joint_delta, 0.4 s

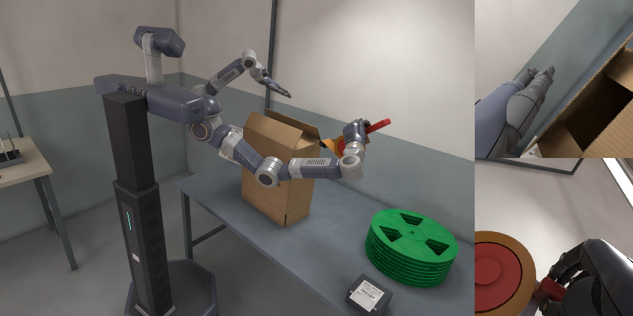R joints 75 66 16 44 94 -94 -117, 400 -704 582, 96 -21 -16, 27 67 69, 16, tips 15 30 124, 21 61 125, 4 61 125, -13 59 121, -27 59 110. L joints -35 95 -39 44 29 -94 30, 503 -251 580, 3 -1 -100, -87 50 -3, 30, tips 55 -104 74, 26 -143 96, 4 -154 102, -18 -145 97, -40 -122 85. Torso joints 660. Base. Camera -691 -934 996, 71 52 -46, 60 -80 2

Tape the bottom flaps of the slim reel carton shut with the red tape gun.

R496434510468496477406485t503531488i499486495m500495498r501493497l500500500 L532415493589482507527499t501499500i500500500m500500500r500500500l500500501 B500500500
